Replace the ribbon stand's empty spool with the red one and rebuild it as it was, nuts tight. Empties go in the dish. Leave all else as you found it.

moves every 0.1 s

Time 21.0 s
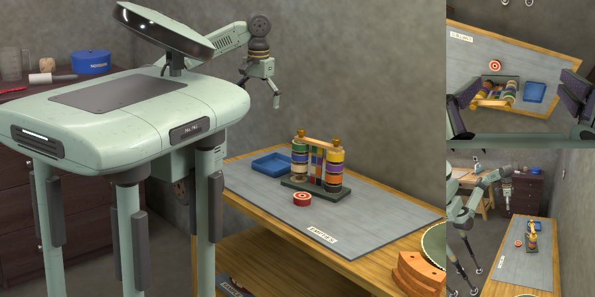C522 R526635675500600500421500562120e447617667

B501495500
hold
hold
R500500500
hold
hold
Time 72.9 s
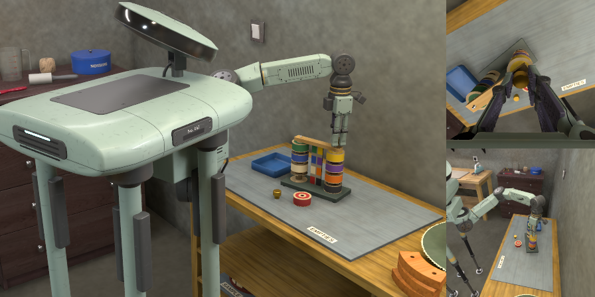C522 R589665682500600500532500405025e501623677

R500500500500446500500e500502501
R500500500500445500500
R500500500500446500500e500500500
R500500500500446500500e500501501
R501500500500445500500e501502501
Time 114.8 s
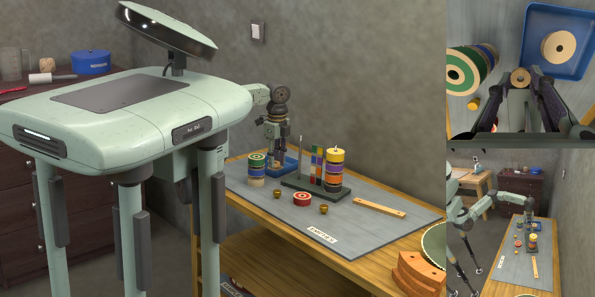C522 R545698712500600501564499577033e460644683

R508499449
R511499449
R513499450
R515499450
R517499452
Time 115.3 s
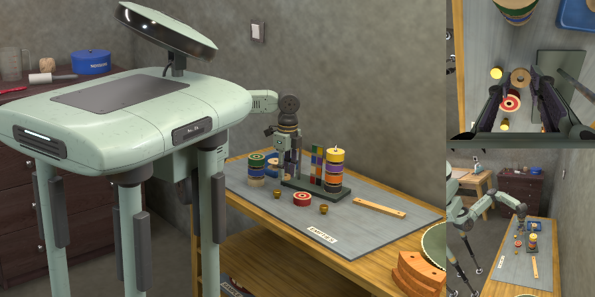C522 R552697685499600501564500577033e461642683

R520499454
R522499460e524498505
R520500471
R515500482
R510500491
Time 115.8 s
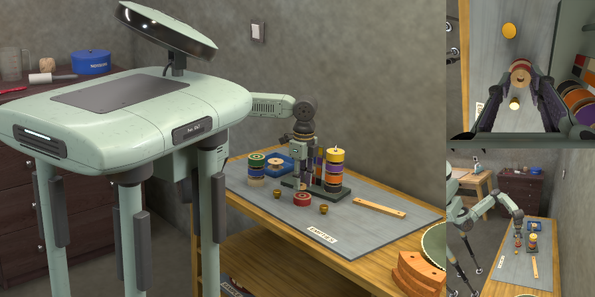C522 R562697668499600500564500577033e473639684

R506500498
R503500500500500499500
hold
hold
hold
hold
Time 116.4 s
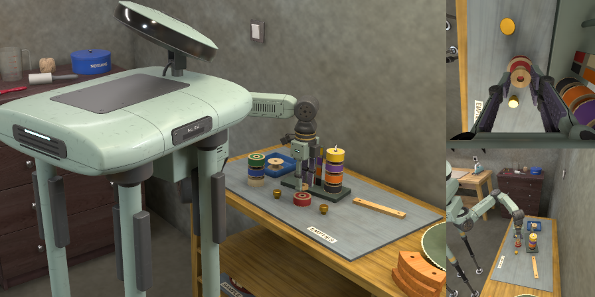C522 R563697668500600500564500577033e474639685

R500505500
R500510500
R500512500
R500512500
R500509500
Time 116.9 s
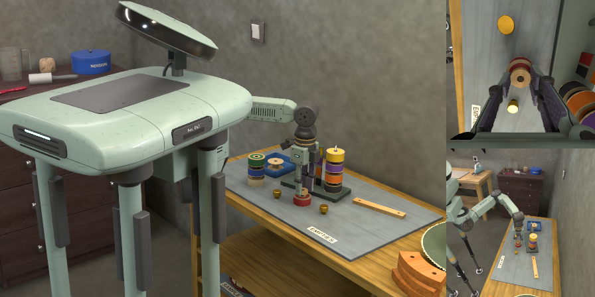C522 R563702668500600500564500577033e474641685

R500506500
R500503500
hold
hold
R500500500500500500540
R500500500500500500540
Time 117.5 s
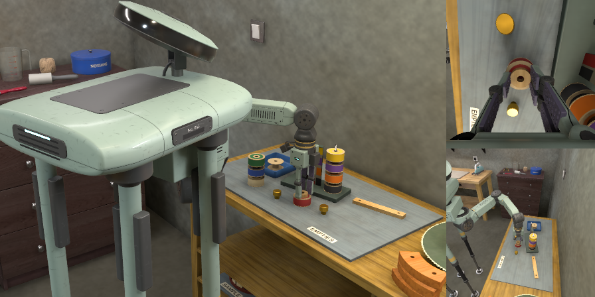C522 R563703668500600500564500577033e474642685

R500500500500500500540
R500500500500500500536
hold
hold
hold
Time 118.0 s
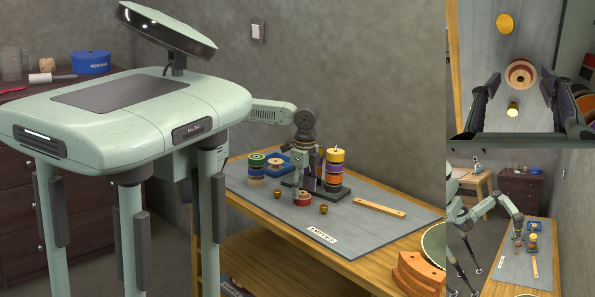C522 R563703668500600500564500577073e474642685

hold
R500498500
R500495500
R500493500499500499500
R499494501497500496500
